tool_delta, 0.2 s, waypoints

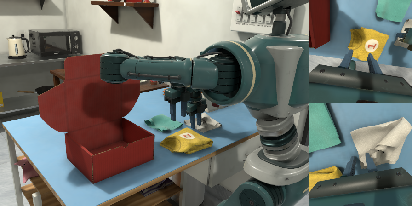R 215 546 1251, 13 99 10, 75 -17 64, 30. L 108 426 1057, 4 100 8, 77 -8 63, 44. Base. Camera 570, 1 33 94, 100 -3 0

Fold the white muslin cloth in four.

R500482496508501500500 L500500500 B500500500
